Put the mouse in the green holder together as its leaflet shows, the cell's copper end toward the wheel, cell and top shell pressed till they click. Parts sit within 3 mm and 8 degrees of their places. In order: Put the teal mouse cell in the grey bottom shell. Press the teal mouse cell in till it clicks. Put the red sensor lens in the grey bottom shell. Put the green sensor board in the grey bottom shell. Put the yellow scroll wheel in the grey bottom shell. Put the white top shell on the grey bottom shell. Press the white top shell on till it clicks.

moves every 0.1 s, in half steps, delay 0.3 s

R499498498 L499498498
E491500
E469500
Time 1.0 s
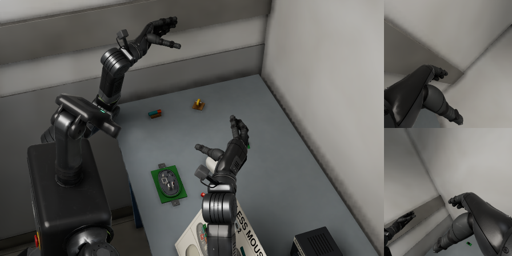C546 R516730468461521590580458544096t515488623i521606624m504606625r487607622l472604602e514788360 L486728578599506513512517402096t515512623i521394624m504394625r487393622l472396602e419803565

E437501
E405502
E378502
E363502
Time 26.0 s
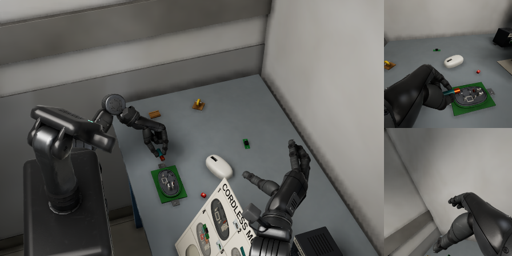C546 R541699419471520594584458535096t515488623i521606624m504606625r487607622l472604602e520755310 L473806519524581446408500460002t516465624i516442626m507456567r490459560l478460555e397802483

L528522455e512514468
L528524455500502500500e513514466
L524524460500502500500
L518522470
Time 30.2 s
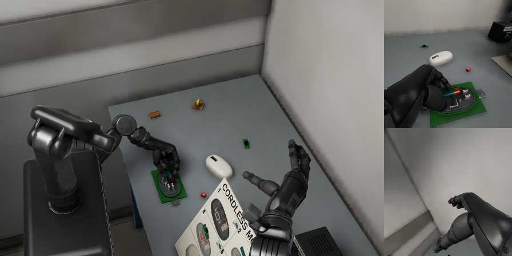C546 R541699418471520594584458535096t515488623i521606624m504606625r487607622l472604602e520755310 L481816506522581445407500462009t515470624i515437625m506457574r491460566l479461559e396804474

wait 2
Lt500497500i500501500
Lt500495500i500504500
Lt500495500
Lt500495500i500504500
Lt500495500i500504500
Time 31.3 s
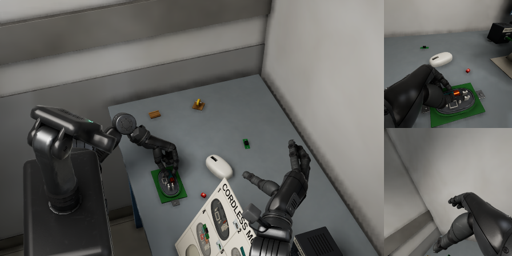C546 R541699418471520594584458535096t515488623i521606624m504606625r487607622l472604602e520755310 L481815506522581445407500462000t515463625i516442625m506457574r491460566l479461560e396804474

L502502499i500504500
L502506499t500495498i500504498
L500510500t501489496i502509496m501500497r499500498l500500498
L500512500t500494498i501505498r500500497
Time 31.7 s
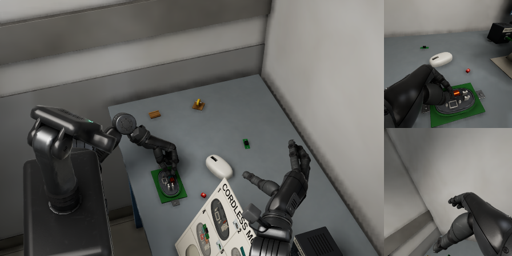C546 R541699418471520594584458535096t515488623i521606624m504606625r487607622l472604602e520755310 L481815506522581445407500462000t515459625i516446626m506457574r491460566l479461560e396804474

L500512500m500500497r500500497l501500497
L502514499t500490497i501509497m500500497r500500497
L502514499t500491498i501508498r500499498l500499498
Lt500490497i501508497m500500498
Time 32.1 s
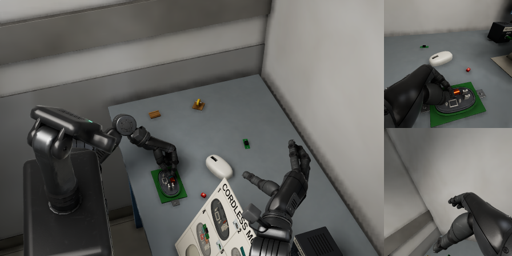C546 R541699418471520594584458535096t515488623i521606624m504606625r487607622l472604602e520755310 L481816506522580445408500462000t516457624i517446625m507457572r490460563l479461558e395804473

L502508499t500489496i502510496m500499498r500499498l500499498
Lt499492497i501508497
hold
hold
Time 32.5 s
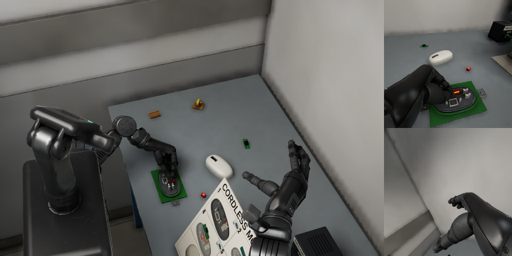C546 R541699418471520594584458535096t515488623i521606624m504606625r487607622l472604602e520755310 L481818506523580445407500462000t516457625i516447626m506457569r490459561l479460555e395804473

L502502499t499494498i501506498m500501501r500500501l500500501
L500494500t499502499i500499499m500501503r500500502l500501502
L495482512t499511500i499491500m500500505r499500504l500501504
L488470529t499513500i499489500m500500502l500501504
L480462552m500500502r500500503
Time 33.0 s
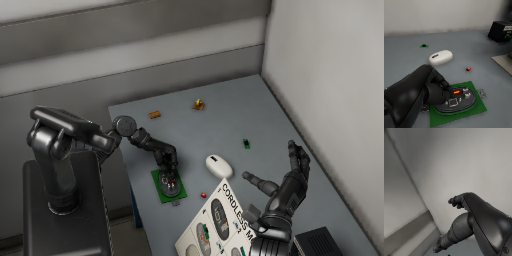C546 R541699418471520594584458535096t515488623i521606624m504606625r487607622l472604602e520755310 L481817505522580445407500462000t516458625i516446626m506456568r490459560l479460555e395804473

L476466565m500500502r500500502
L478474560l501500501e505486543
L484482543m500500502r500501501
L491490521
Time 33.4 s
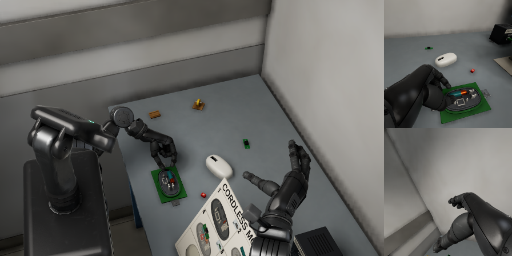C546 R541699418471520594584458535096t515488623i521606624m504606625r487607622l472604602e520755310 L477811515522581445407500462009t515470625i516436625m506456573r490459565l478461559e395802481

hold
L500498500
hold
hold
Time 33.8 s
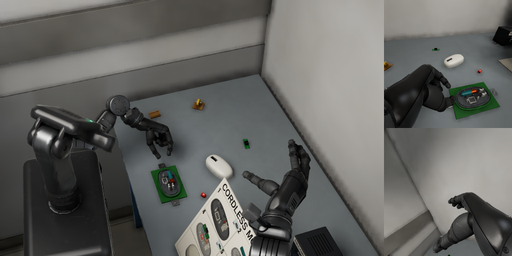C546 R541699419471520594584458535096t515488623i521606624m504606625r487607622l472604602e520755310 L475809520522580445407500462010t515471625i515435625m507456574r490460566l479461560e395800485

L502500499
hold
L502500499
L502500499
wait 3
L515492499501498502500t500502500i500499500
L533486498501496502500
L560476497503494501500
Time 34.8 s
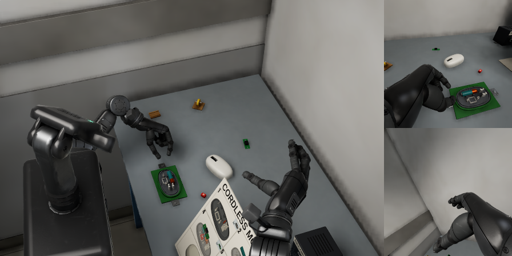C546 R541699419471520594584458535096t515488623i521606624m504606625r487607622l472604602e520755310 L475809520522581445407500462010t515471625i515435625m507456574r490460566l479461560e395800485

L581470495502490499500
L598464492502488499500
L603466488503486501500
L597472477504482500500e567508511
